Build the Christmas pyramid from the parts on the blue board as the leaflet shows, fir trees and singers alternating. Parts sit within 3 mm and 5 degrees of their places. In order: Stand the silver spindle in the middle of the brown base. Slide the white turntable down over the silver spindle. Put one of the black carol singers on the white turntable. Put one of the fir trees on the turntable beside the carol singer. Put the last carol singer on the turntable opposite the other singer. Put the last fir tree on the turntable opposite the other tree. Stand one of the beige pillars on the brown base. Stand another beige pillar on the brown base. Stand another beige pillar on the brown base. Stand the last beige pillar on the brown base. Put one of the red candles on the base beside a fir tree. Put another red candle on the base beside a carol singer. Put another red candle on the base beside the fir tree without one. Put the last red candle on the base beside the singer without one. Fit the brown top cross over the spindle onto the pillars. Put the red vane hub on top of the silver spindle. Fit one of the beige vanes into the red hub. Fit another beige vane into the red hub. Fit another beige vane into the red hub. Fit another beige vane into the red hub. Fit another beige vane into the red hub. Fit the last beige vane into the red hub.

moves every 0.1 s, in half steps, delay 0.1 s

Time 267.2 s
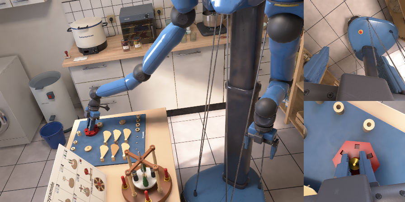C535 R368745534464590474437497578021e463662539 L582715431500600500424500565094e625673497

R510460487
R524458476500498500500
R539458456
R554460439499496502500
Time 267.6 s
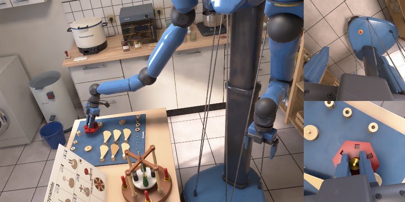C535 R371737530464590474437497577021e469668538 L582715431500600500424500565094e625673497

R562460431497494501500
R563458428
R563458428498496499500
R562460429498494499500
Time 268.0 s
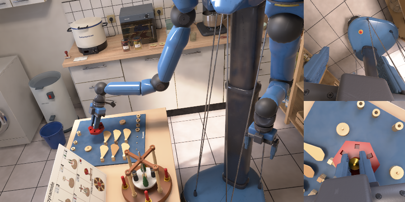C535 R385727515464589473435497576021e484676532 L582715431500600500424500565094e625673497

R562460429
R563458428498496499500
R563458428497494501500
R563458428497494501500
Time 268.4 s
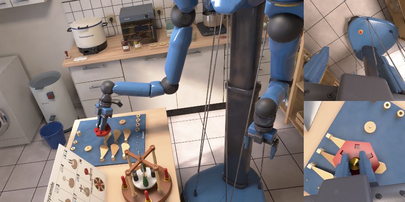C535 R399718500465589471432497574021e496680528 L582715431500600500424500565094e625673497

R563458428498496499500
R562458429498496499500
R561458429498494499500
R561458429
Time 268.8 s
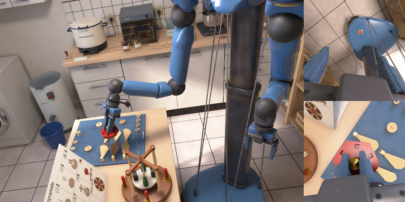C535 R413709484465589469430498571021e505682527 L582715431500600500424500565094e625673497

R562458429497496501500
R563460428497494501500
R563458428498494499500
R562456429498496499500
